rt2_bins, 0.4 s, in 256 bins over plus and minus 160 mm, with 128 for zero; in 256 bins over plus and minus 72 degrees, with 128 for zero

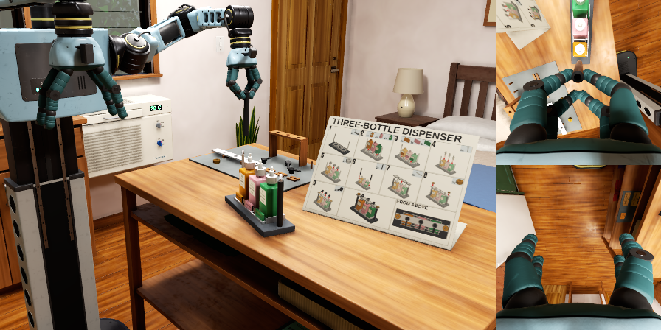R 552 -125 384, 0 0 -100, 0 100 0, 112, tips 19 -66 131, 19 66 131, -19 66 131, -19 -66 131. L 337 448 333, 17 -5 -98, -31 -95 0, 9, tips 18 12 130, 19 -13 130, -19 -4 131, -19 6 130. Base. Camera 1335 -444 548, -70 64 -31, 67 74 1

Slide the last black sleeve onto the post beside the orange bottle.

0 129 128 128 128 128 128 0 128 128 128 128 128 128 128 128 128 128 128 128 129 128 128 128 128 128 255 128 128 128 128 128 128 128 128 128 128 128 128 113 128 128
